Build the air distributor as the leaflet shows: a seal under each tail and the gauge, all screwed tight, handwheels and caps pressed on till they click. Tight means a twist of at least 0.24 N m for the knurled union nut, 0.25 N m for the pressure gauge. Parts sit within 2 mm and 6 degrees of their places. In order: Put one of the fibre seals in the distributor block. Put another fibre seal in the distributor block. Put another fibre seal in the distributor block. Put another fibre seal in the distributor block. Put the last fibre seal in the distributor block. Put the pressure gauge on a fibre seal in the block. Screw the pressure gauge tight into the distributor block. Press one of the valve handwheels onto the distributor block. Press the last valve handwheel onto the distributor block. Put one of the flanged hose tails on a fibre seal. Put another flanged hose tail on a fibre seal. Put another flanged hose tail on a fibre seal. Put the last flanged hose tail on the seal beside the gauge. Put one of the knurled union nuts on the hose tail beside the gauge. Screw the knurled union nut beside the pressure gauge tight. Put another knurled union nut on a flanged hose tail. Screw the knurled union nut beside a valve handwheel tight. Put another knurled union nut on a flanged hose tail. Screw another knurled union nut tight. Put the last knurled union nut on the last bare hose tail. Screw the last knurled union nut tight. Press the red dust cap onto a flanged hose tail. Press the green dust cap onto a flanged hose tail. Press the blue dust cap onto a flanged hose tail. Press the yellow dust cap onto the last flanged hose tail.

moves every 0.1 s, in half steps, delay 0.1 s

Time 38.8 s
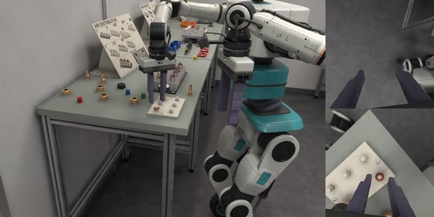C526 R496625516500600500411500455036e507545589 L546598435499600500485500599068e612554407

R498510501
R498520501
R499526502
R499528502
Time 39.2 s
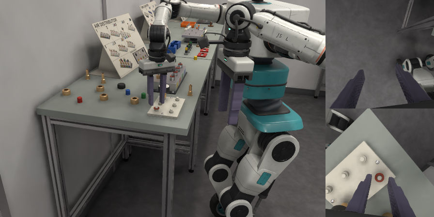C526 R496627517500600500411500455036e507546590 L546598435499600500485500599068e612554407

R500524500
R500518500
R500510500
hold
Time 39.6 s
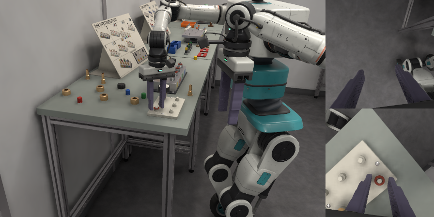C526 R496632517500600500411500455036e507548589 L546598435499600500485500599068e612554407

hold
R500500500500500500482
hold
hold
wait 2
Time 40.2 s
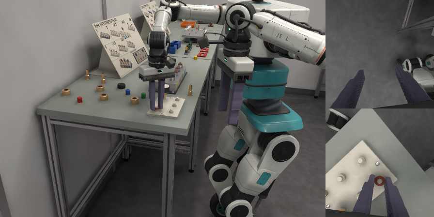C526 R496632517500600500411500455022e507549589 L546598435499600500485500599068e612554407

hold
R500500500500500500496
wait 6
R499480502
R500458506
R502436523
R504428545
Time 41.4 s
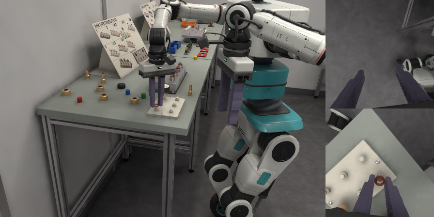C526 R496626518500600500411500455022e507544593 L546598435499600500485500599068e612554407

R506436570
R509456588
R509474598e512476594
R510484602
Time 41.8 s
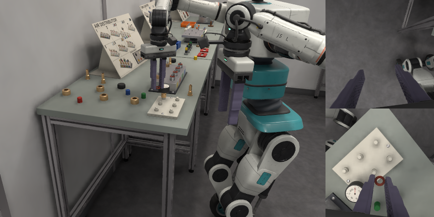C526 R497615531499600499411499455022e507539606 L546598435499600500485499599068e612554407

R511494605
R509500604
R509502604
R511502605
